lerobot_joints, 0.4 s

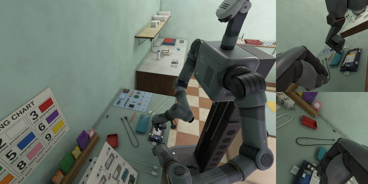R joints 20 1 -73 95 -18 -108 98, 390 90 931, -1 -2 -100, 90 -45 1, 0, tips 25 43 82, 23 47 124, 6 44 75, -13 40 67. L joints -12 35 12 90 -81 84 93, 408 284 981, 7 -43 -90, -34 84 -43, 0, tips 16 -41 123, 24 -52 125, 6 -51 124, -13 -52 121. Torso joints 796. Base. Camera 530 687 1687, -3 -80 -60, -100 6 -3
{"right_j1.pos": 19.5, "right_j2.pos": 1.4, "right_j3.pos": -72.6, "right_j4.pos": 95.0, "right_j5.pos": -18.5, "right_j6.pos": -107.7, "right_j7.pos": 97.8, "right_grip.pos": 0, "right_thumb_x.pos": 25.1, "right_thumb_y.pos": 42.8, "right_thumb_z.pos": 82.1, "right_index_x.pos": 23.5, "right_index_y.pos": 47.3, "right_index_z.pos": 123.8, "right_middle_x.pos": 5.6, "right_middle_y.pos": 43.5, "right_middle_z.pos": 74.7, "right_ring_x.pos": -13.1, "right_ring_y.pos": 40.2, "right_ring_z.pos": 67.1, "left_j1.pos": -11.8, "left_j2.pos": 34.6, "left_j3.pos": 11.8, "left_j4.pos": 89.9, "left_j5.pos": -80.9, "left_j6.pos": 84.4, "left_j7.pos": 93.2, "left_grip.pos": 0, "left_thumb_x.pos": 16.4, "left_thumb_y.pos": -41.1, "left_thumb_z.pos": 123.3, "left_index_x.pos": 23.9, "left_index_y.pos": -52.2, "left_index_z.pos": 124.9, "left_middle_x.pos": 5.6, "left_middle_y.pos": -50.5, "left_middle_z.pos": 124.4, "left_ring_x.pos": -13.0, "left_ring_y.pos": -51.6, "left_ring_z.pos": 121.1, "t1.pos": 796.3, "forward.pos": 0.0, "left.pos": 0.0, "turn_left.pos": 0.0}

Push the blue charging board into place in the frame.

{"right_j1.pos": 18.0, "right_j2.pos": 7.5, "right_j3.pos": -76.3, "right_j4.pos": 95.7, "right_j5.pos": -18.3, "right_j6.pos": -97.0, "right_j7.pos": 95.1, "right_grip.pos": 0, "right_thumb_x.pos": 24.6, "right_thumb_y.pos": 44.1, "right_thumb_z.pos": 80.8, "right_index_x.pos": 23.6, "right_index_y.pos": 47.1, "right_index_z.pos": 123.5, "right_middle_x.pos": 5.6, "right_middle_y.pos": 43.5, "right_middle_z.pos": 74.6, "right_ring_x.pos": -13.1, "right_ring_y.pos": 40.2, "right_ring_z.pos": 67.0, "left_j1.pos": -11.8, "left_j2.pos": 34.6, "left_j3.pos": 11.8, "left_j4.pos": 89.9, "left_j5.pos": -80.9, "left_j6.pos": 84.4, "left_j7.pos": 93.2, "left_grip.pos": 0, "left_thumb_x.pos": 16.4, "left_thumb_y.pos": -44.0, "left_thumb_z.pos": 122.4, "left_index_x.pos": 23.9, "left_index_y.pos": -50.0, "left_index_z.pos": 123.7, "left_middle_x.pos": 5.6, "left_middle_y.pos": -49.8, "left_middle_z.pos": 124.1, "left_ring_x.pos": -13.5, "left_ring_y.pos": -51.8, "left_ring_z.pos": 121.1, "t1.pos": 796.3, "forward.pos": -0.1, "left.pos": 0.0, "turn_left.pos": 0.0}
